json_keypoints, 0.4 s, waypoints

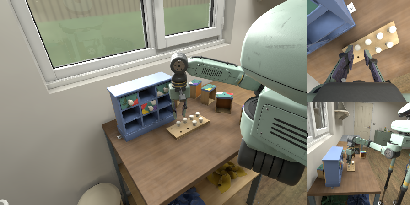R 641 -68 91, 7 -3 -100, -47 -88 -1, 30. Base. Camera 107 336 528, 78 -40 -48, -50 -86 -10
{"arm": {"points": [633.0, -64.8, 211.0, 652.5, -46.0, 91.5, 629.2, -90.1, 91.2]}, "base": [0.0, 0.0, 0.000]}

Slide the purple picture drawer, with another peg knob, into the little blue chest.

{"arm": {"points": [645.4, -64.4, 158.7, 657.8, -43.1, 38.7, 633.2, -86.5, 38.8]}}
